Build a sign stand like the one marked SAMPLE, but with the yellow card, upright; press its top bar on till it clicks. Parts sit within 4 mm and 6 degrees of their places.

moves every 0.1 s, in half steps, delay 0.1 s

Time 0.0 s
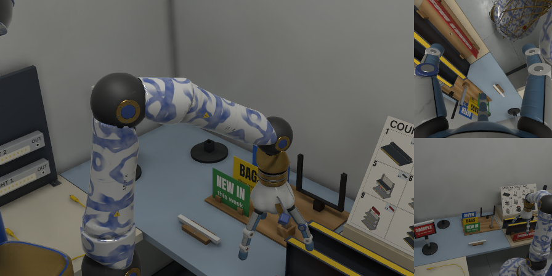C530 R526706499500600501407500538142t500418647i571541647m429541647e459608471

hold
R500494500
R500482500e500482500
R500464500e500464500
R500452500e500454500
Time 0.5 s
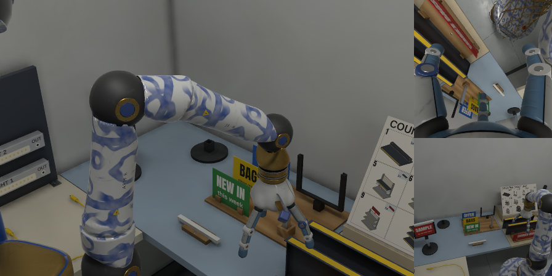C530 R526703499500600500407500538142t500418647i571541647m429541647e459607471

R500448500e497456497
R500450500e499458498
R500454500e500458500
R500458500e500458500
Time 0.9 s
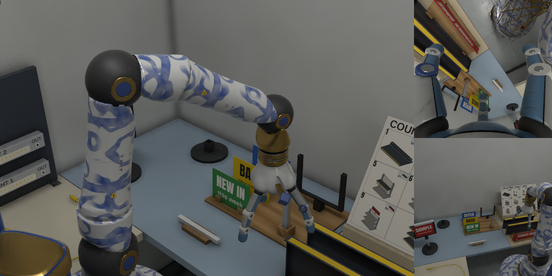C530 R526694499500600501407500538142t500418647i571541647m429541647e458598471

R500462500e501458502
R500474500e505462506
hold
hold
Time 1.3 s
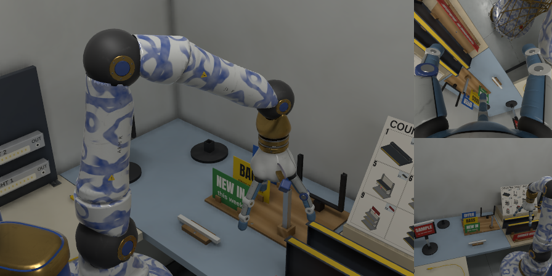C530 R526686499500600501407500538142t500418647i571541647m429541647e459589471

hold
hold
hold
B501500500
B505501500
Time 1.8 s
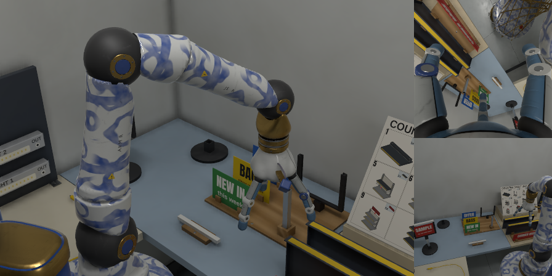C530 R526686499500600501407500538142t500418647i571541647m429541647e459589471

B510502501
B517504501
B523505501
B528506501
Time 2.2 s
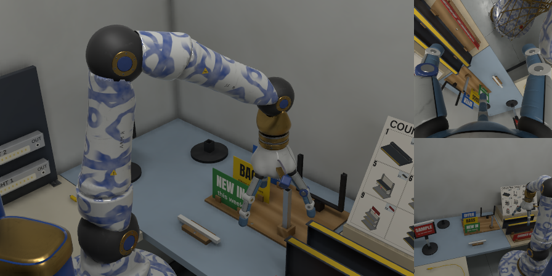C530 R527686503500600501407500537142t500418647i571541647m429541647e459589475

B533507502
B537508502
B541509502
B545510502
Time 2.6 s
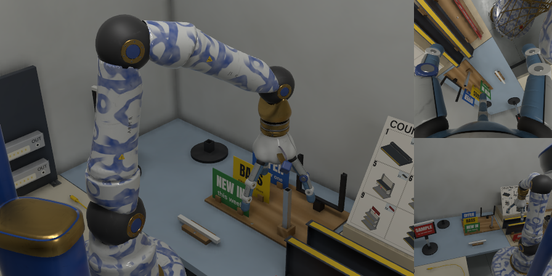C530 R529686517500600501407500537142t500418647i571541647m429541647e462589489

B548511502
B549511502
B551511503
B551511503
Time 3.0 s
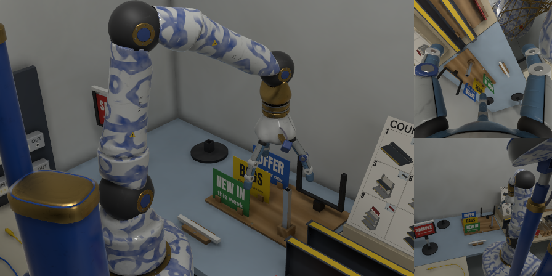C530 R532686537500600501407500536142t500418647i571541647m429541647e464589509

B550511502
R500500500 B548511502
B547510502
B545510502
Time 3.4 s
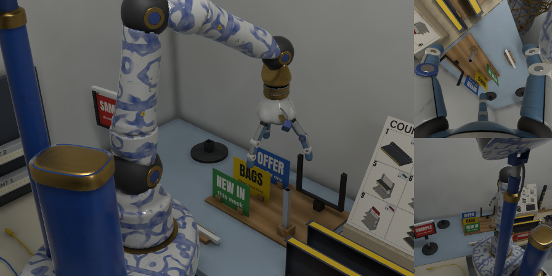C530 R534686559500600500407500536142t500418647i571541647m429541647e467589529

B540509502
B537508502
B531507502
B526506501
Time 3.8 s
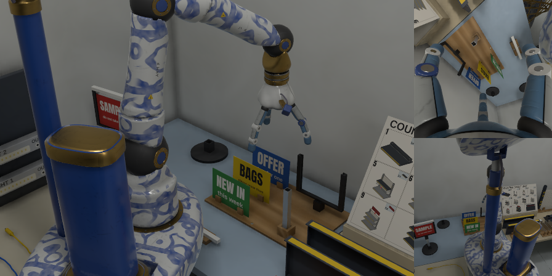C530 R536686577500600500406500535142t500418647i571541647m429541647e470589547

B520504501
B515503501
B509502501
hold
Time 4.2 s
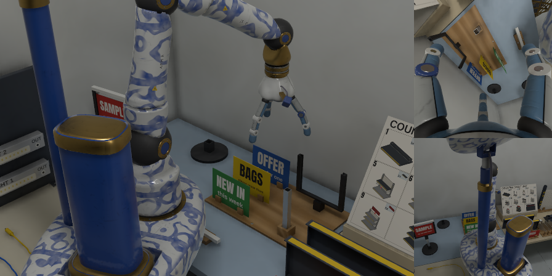C530 R538686586500600500406500535142t500418647i571541647m429541647e471589556

hold
hold
hold
R504506495500516500500t500502500i499499500m501499500
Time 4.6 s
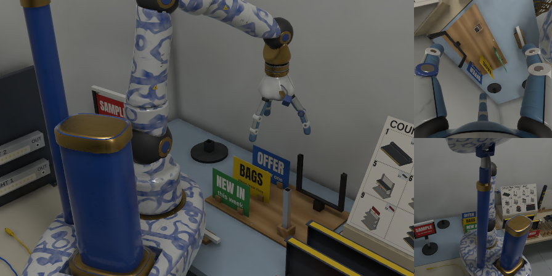C530 R538686587500600501406500535142t500418647i571541647m429541647e471589557

R508514488500530500500t500507500i494497500m506497500
R508518488500538500500t500512500i490494500m510494500
R507520490500538500500t500511500i490495500m510495500
R507520490500538500500t500508499i491495499m509495499
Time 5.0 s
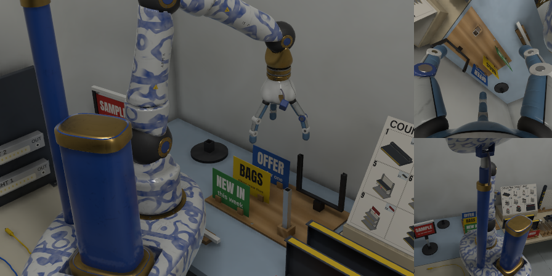C530 R539689585500600501414500551133t500426647i565537647m436537647e472589558

R507522492500538500500t500506500i491495500m509495500
R506522494500538500500t500505500i491494500m509494500
R504522493500538500500t500506500i490494500m510494500
R505522491500538500500t500507500i490494500m510494500
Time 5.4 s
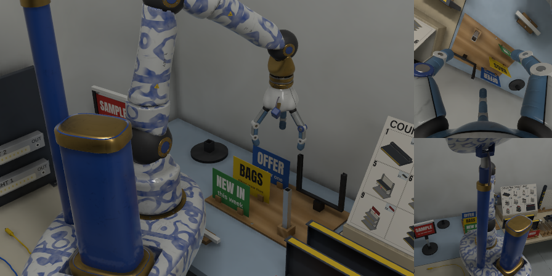C530 R540693584500600501431499572108t500435647i553531647m447531647e474590561

R505522491500540500500t500508500i490494500m510494500
R506522494498540499500t500508500i490494500m510494500
R506522494499538498500t500508500i490494500m510494500
R504522495501536498500t500508500i489494500m511494500
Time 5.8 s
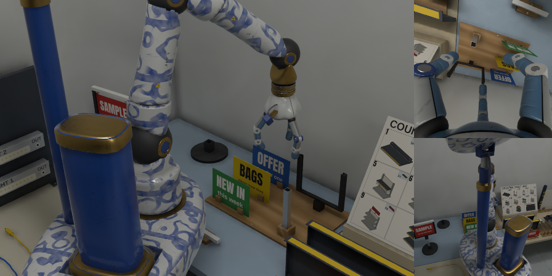C530 R541698582500600500454500589083t500445647i541523647m459523647e477591563

R504522493500538500500t500508500i489494500m511494500
R504522493500538500500t500511500i489494500m511494500
R506522494500538500500t500512500i490494500m510494500
R504522493500538500500t500512500i495497500m505497500
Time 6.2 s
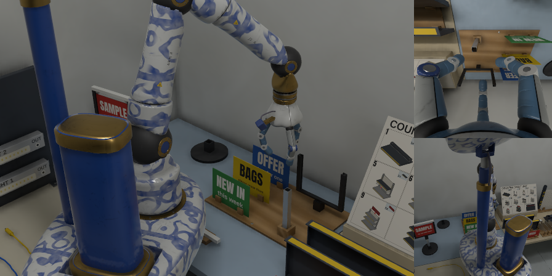C530 R542703581500600500480500598057t500456647i528516647m472516647e479592566

R504522493500538500500t500512500i496498500m504498500
R504522495500538500500t500506500i498499499m502499499
R504522493500538500500t500509497i486492494m514492494
R504522493501538498500t500502500i499500500m501500500
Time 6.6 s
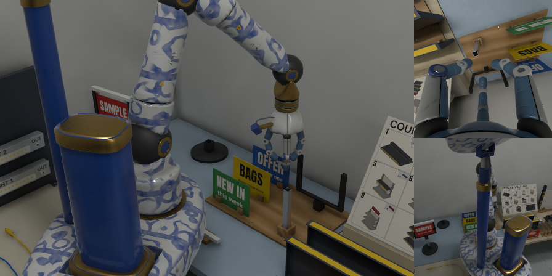C530 R543707579499600500508500600038t500470647i522513647m478513647e482593569

R504524493501538498500t500504499i497498499m503498499
R504524493500538500500t500513495i488493493m512493493
R504522493500538500500t500502500i504502501m496502501
R504522495500538500500t500498502
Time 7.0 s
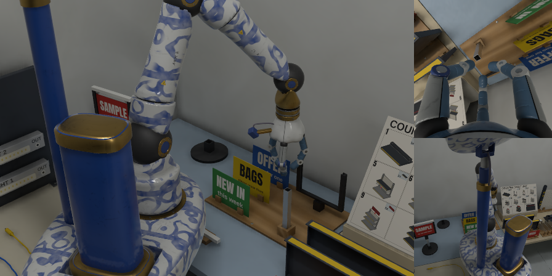C530 R544712578500600500535500594021t500477644i514508644m486508644e485595573

R504522495500538500500
R504524493500538500500i505503502m495503502
R504522493500536500500
R504524493498532499500
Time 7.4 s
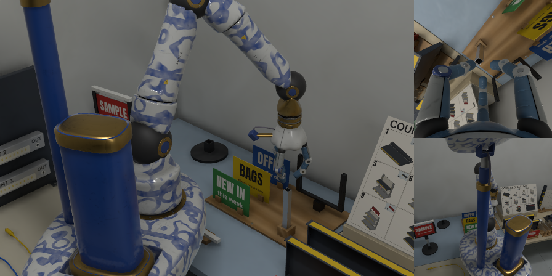C530 R545717577500600500559500581032t500476646i521512646m479512646e488597576

R506522494498524499500
R504514495500514500500
hold
R498500499
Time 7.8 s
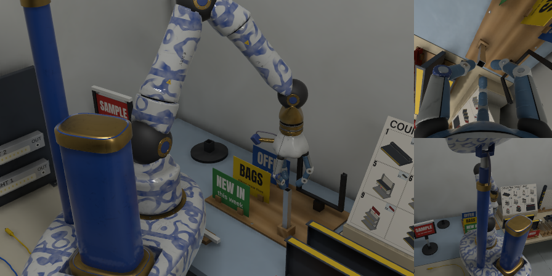C530 R546722576499600500573501569033t500475646i521512646m479512647e491600579

hold
hold
hold
R500514500e507508512
R500532500
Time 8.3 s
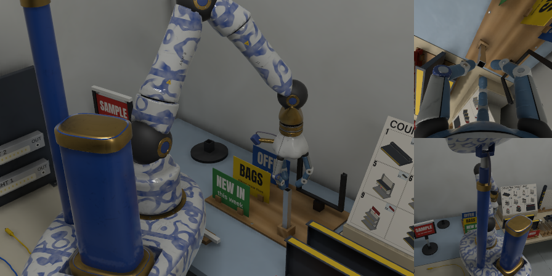C530 R546722575499600500573500569033t500475646i521512646m479512647e491600579

R500552500
R501564498
R502570501
R505568504501500498500
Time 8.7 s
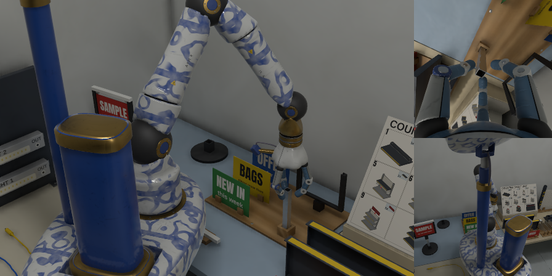C530 R546731575499600500573501569033t500475646i521513647m479512647e497605583

R508554509
R511534512
R508518509
hold
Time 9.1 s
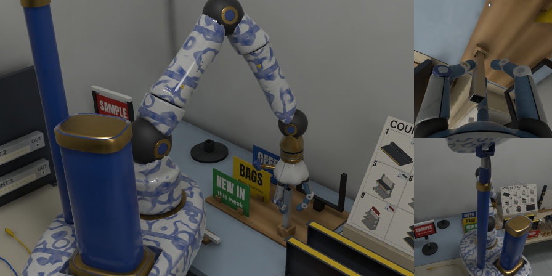C530 R548743577500600500573500569033t500475646i521513647m478512647e506611585

hold
Ri498499500m502499500
Ri496498500m504498500
hold
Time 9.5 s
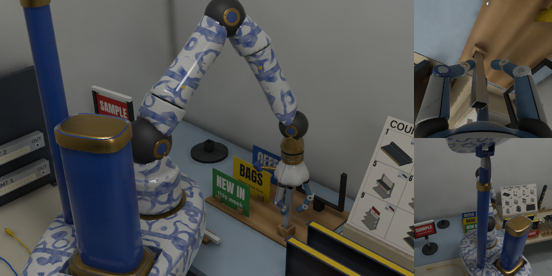C530 R548744577500600500573500569033t500475647i521512647m479512647e506612585

Ri496497500m504497500
Ri496497500m504497500
Ri496497500m504497500
Ri496498500m505498500
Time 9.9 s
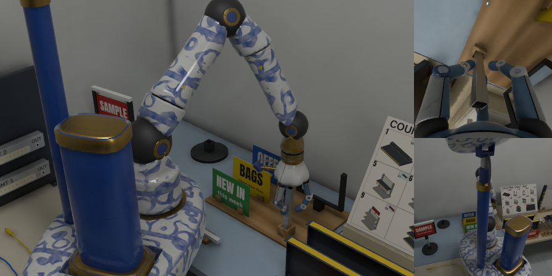C530 R548744577500600500573500569026t500475647i517509647m483509647e506612585

Ri495498500m505498500
Ri495498500m505498500
Ri497499500m502499500
Rt500511496i489493493m512493493
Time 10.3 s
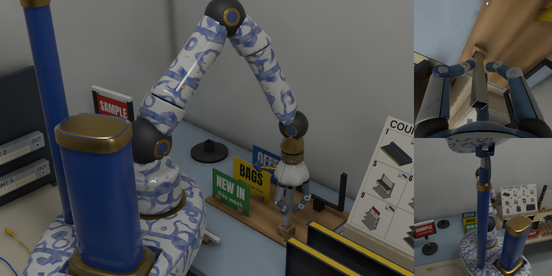C530 R548744577500600500573500569018t500475647i511507647m489507647e506612585

Rt500524488i474485479m526485479
Rt500535479i465479463m536479463
Rt500537475i465478460m535478460
Rt500535476i466479461
